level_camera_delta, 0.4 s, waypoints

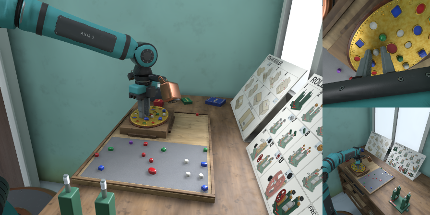R -61 322 794, 0 100 0, 61 0 80, 20. Camera 389, 1 35 94, 100 -1 0

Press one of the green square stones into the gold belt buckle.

R501485497500499501502
